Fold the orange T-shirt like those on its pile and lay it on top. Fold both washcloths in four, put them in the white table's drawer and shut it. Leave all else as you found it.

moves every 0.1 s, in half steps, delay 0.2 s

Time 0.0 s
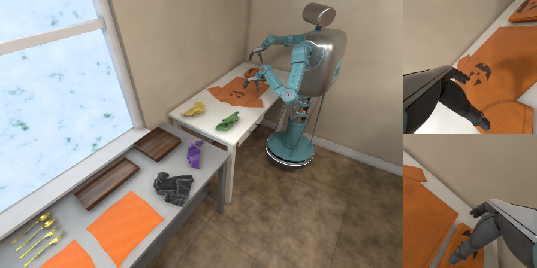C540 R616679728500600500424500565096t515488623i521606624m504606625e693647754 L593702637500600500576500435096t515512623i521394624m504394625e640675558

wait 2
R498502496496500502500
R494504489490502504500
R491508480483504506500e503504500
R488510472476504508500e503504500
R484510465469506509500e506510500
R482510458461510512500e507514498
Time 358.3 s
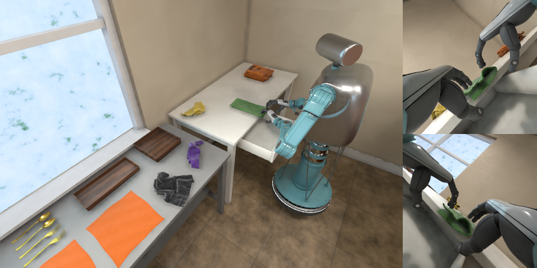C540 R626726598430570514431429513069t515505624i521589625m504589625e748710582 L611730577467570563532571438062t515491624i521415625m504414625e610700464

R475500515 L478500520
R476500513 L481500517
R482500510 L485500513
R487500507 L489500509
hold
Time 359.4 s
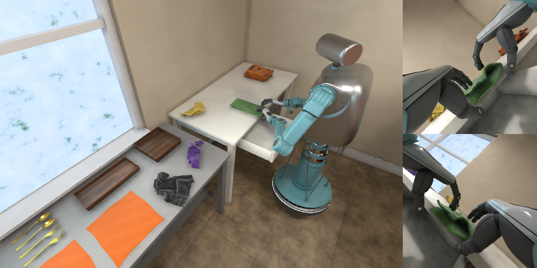C540 R618726602430570514431429513065t515507624i521587625m504587625e740712588 L604730584467570563532571438058t515490624i521417625m504416625e608701469

Rt500503500m500499500 Lt500496500i500503500m500501500
Rt500499500m500498500 Lt500486499i500509499m500504499
Lt500497500i500502500m500502500
Rt500502500i500497500m500497500 Lt500490499i500507500m500506500
R500502500t500503500m500499500 Lt500503501i500499501m500503501
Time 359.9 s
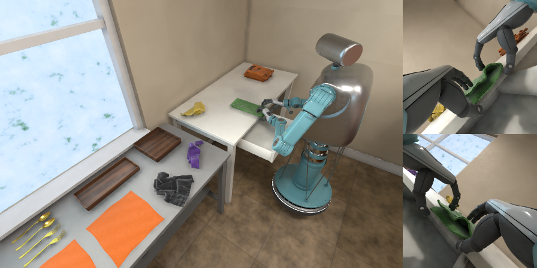C540 R618727602430570514431429513058t515511624i521583625m504585625e740712588 L604730584467570563532571438049t515484624i521421625m504418625e608701469

Rt501514499i500491499m500496499 Lm500502500
Rt500503500i500498500m500498500
Rt500510498i500493499m500494499 Lt500499500i500502500m500503500
Rt501514497i500489499m500492499 L500498500t500495499i500504499m500502500
R500502500t501517497i499488498m500492499 Lt500497500i500503500
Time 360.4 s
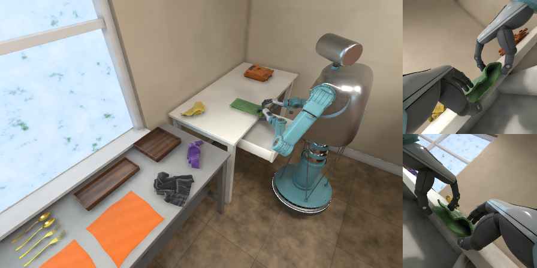C540 R618727602430570514431429513044t516519624i521577625m504581625e740712587 L604730584467570563532571438044t515483625i521423626m504423625e608701469

Rt501520495i499485497m500490498 Lt500498500i500502500m500501500
R500504500t500512497i500491498m500492499 Lt501489498i500508499m500504499
Rt500503500i500496500 L500498500t500498500i500502500m500502500
Rt499497502m500497501 Lt499497500i500505500m500505500
R500502500t499495502i500500501 Lt499499501i500503501
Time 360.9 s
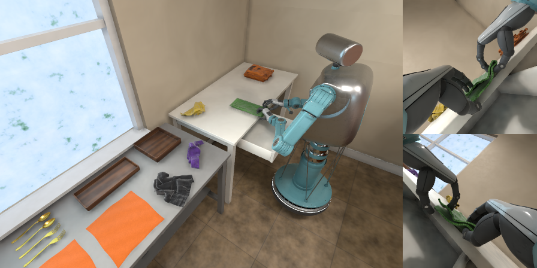C540 R618727602430570514431429513009t517540620i520560622m504568623e740712587 L604729584467570563532571438034t516477624i521429625m504426625e608701469

R501504499t500498502i500499501m500498501 Lt500497500i500505500m500505500
Rt500501500i500498500m500497500 L500498500t500496500i500505500m500505500
R500502500t500500501m500498500 Lt500496500m500505500
Rt500499500i500500501 Lt500498500m500501500
Rt499497501i500501501 Lt501483495i499512496m500505498
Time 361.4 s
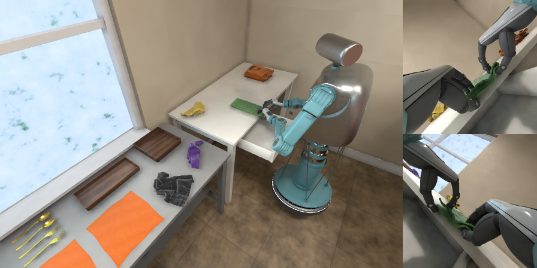C540 R618728602430570514431429513010t516537622i521560624m504564624e740712587 L604729584467570563532571438023t515472624i521435626m504433625e608701469

Rt500497501m500500501 Lt503472488i499520492m500509496
Rt500499501 Lt503470486i499521491m500511496
R500502500t500503499i500498499m500498500 Lt503475488
Rt500507498i500495499m500497499 Lt502480491i499515494m501504499
R500502500t501516495i500489497m500494498 Lt502484494i499513496m501503500
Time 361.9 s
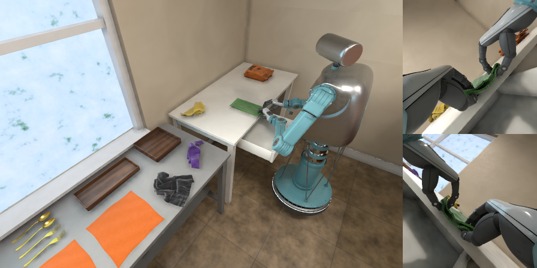C540 R618728602430570514431429513013t516534623i521560625m504563625e740712587 L604729584467570563532571438002t516460621i521443623m504442622e608701469

Rt503523490i499484493m500492496 L500500500t501488496i500511497m500502500
Rt502520491i499486494m500493497 Lt500492498i500509498m500501501
Rt501513495i500490496m500496499 Lt500492498m500501500
Rt501506498i501494498m501499500 Lt500490497i499510497m500502500
Rt500501500i501497499m501500501 Lt500488496i499511496m500503499
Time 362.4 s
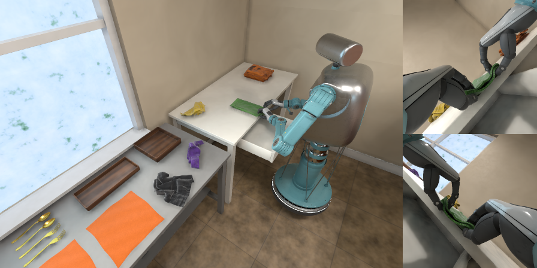C540 R618728602430570514431429513002t516540622i520557624m504558623e740712587 L604729584467570563532571438003t516461623i521443625m504442624e608701469

R500502500t500499501i500498500 Lt501487495
Rt499501500 Lt501486495i499512496m500504499
R500502500t500503499i500496499 Lt501485494i499513495
Rt500505499i500495499m500498500
Rt500506498i500494498m500498499 Lm500504498
Rt500507498
Rt500508498i499493498m500497499
Rt500509497i499492497 Lt501483493i500514494
Rt500510497m500496499 Lt502479491i499517493m501505498
Rt500511496i499490497 Lt502478490m501506497
Rt501512495i499490496m500496498 Lt502477489i499518492
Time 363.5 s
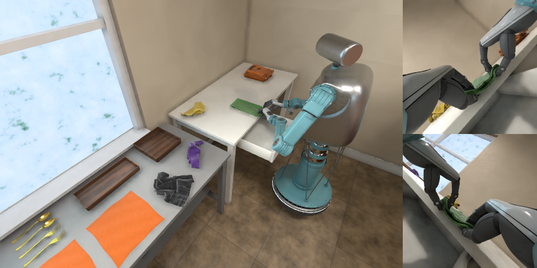C540 R618728602430570514431428513003t516539623i521557625m505558625e740712587 L604729584467570563532571438002t516461623i521444625m504444624e608701469

Rt500508497i500492497m500497499 Lt502480492i501516494m500505498
Rt500510497i500491497m500496499 L499500499
R497494503t500509497i500492497m500497499 L497494500t501479491i498516493
R496486504500500497500t500510496i499491497m500496498 L494486503499500499500t501478490i497518492m500506497
R492474506500500494500t500507498i499493498m500497499 L490474507494500497500t501477490
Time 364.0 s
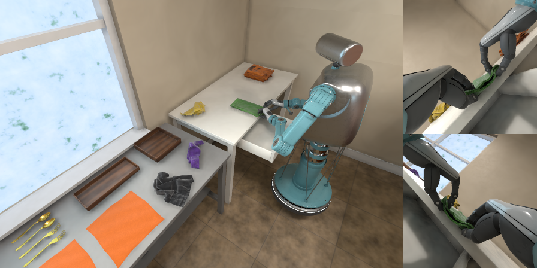C540 R618728602430570514431429513003t516539623i521557625m504557625e740712587 L604728583467570563532571438001t517461623i523444626m504445624e607701468

R488464510498500493500t499503499i500496499m500499500 L488466510493500496500t501479491i498517493m500505498e469482512
R485462510498500493500t500504499i500495499 L486462509493500496500t502481493i499515494m500504499
R485462510498500490500t500506498i500494498m500498499 L485462510493500496500t501484494i499514495m500503499
R483464512497500489500t500508498i499493498 L483464512490500496500t501483494
R481466515497500489500t500509497i499493497m500497499 L481466515489500495500
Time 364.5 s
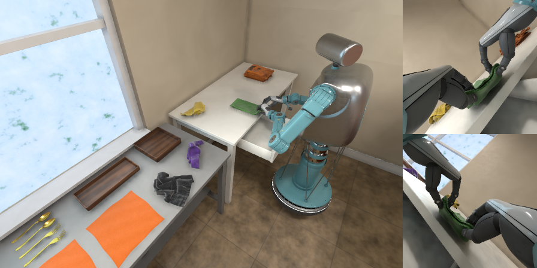C540 R616721604434574513427433514004t516538624i521557626m504557625e737713592 L601721585469574559534567434001t516461624i521444626m504446624e602697471

R476466516498500487500t500510497i499492497m500497499 L478466518487500493500i500515494m501504498
R475466518498500484500t500511497i500491497 L475466520487500493500t502482493
R472468520497500483500t500512496m500496499 L474468522486500492500i499515494
R471470522497500483500t501513495i500489496m500496498 L474470522484500490500
R469472521497500483500t501515495i499488496m500495498 L472474523483500492500e463462536
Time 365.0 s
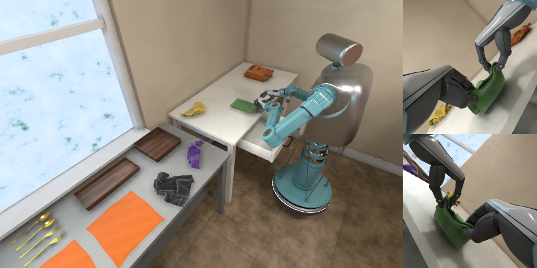C540 R610712608444582511419443516002t516539624i521557626m504556625e726713602 L596712590473582551538557427001t517461624i523445626m505446624e594692477

R469476521497500483500t500516494i499488495 L471478522484500493500e466460536
R469480521497500483500i498487495m501495498 L471482522486500492500e471464533
R471482522497500483500t501518493m501494498 L472482520484500490500e477468533
R471484522497500483500i499487495 L471484522484500490500
R471484522495500482500t501518493 L471486522483500492500
